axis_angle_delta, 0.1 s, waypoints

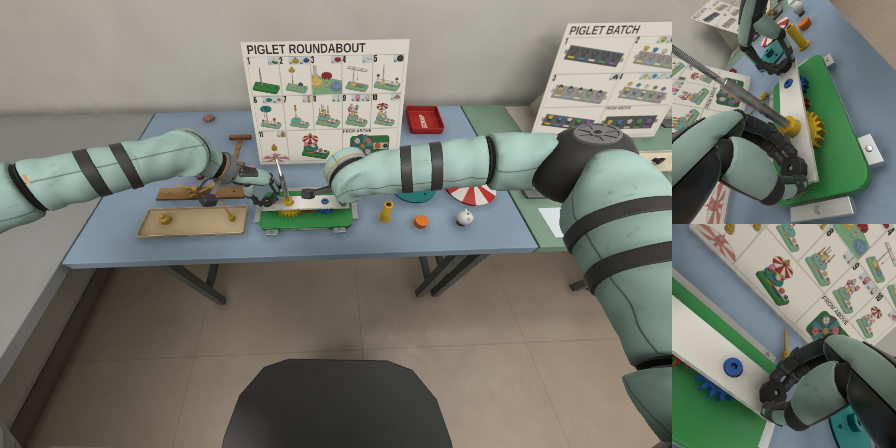R 550 -8 54, 1 0 -100, 100 -6 1, 19, tips 11 23 104, 21 54 106, 5 55 105. L 538 181 54, 0 0 -100, -46 89 0, 20, tips 14 -24 104, 20 -55 105, 5 -57 105. Base. Head 1 46. Camera 172 3 517, 54 1 -84, 2 -100 0

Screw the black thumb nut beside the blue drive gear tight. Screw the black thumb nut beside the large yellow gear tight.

right position: 0.0 0.1 0.1; rotation: -0.41 0.12 0.90 0.8; gripper: 0.5; thumb: 0.3 1.3 -0.3; index: -0.2 -0.8 -0.2; middle: 0.0 -0.5 -0.2
left position: 0.0 0.0 0.1; rotation: 0.07 0.07 1.00 0.6; gripper: 0.5; thumb: -0.1 -1.1 -0.3; index: -0.1 0.5 -0.1; middle: 0.0 0.5 -0.2
base: 0.0 0.1 0.0
head: 0.2 -0.5
